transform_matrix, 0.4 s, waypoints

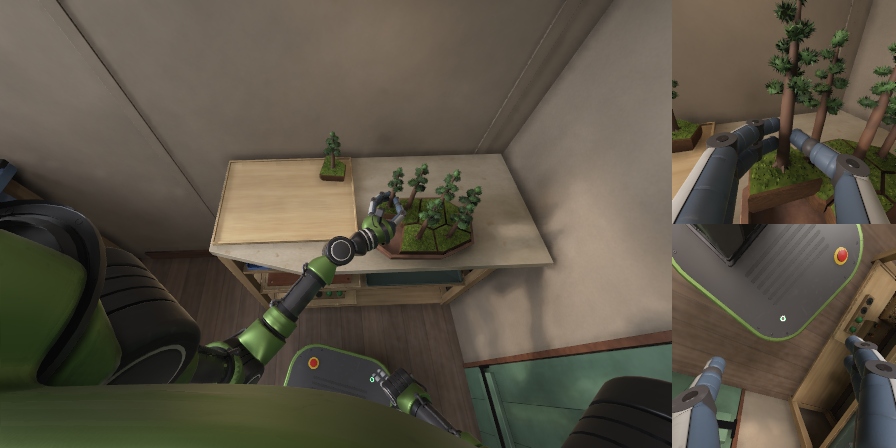R 116 -173 527, 13 16 -98, 63 75 20, 126, tips 0 -75 146, 12 74 147, -12 74 147. L 584 -28 989, 98 -17 -7, -17 -98 0, 8, tips 0 14 144, 12 -11 146, -12 -12 146. Camera 97 15 1626, 50 12 -86, 24 -97 0
right matrix: -0.764 0.632 0.129 0.116 0.645 0.748 0.159 -0.173 0.003 0.205 -0.979 0.527; gripper: 0.126; thumb: 0.000 -0.075 0.146; index: 0.012 0.074 0.147; middle: -0.012 0.074 0.147
left matrix: 0.070 -0.173 0.982 0.584 -0.013 -0.985 -0.172 -0.028 0.997 -0.001 -0.071 0.989; gripper: 0.008; thumb: 0.000 0.014 0.144; index: 0.012 -0.011 0.146; middle: -0.012 -0.012 0.146

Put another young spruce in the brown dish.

left matrix: 0.070 -0.172 0.983 0.583 -0.013 -0.985 -0.171 -0.031 0.997 -0.001 -0.071 0.989; gripper: 0.000; thumb: 0.000 -0.001 0.138; index: 0.012 0.002 0.141; middle: -0.012 0.001 0.141
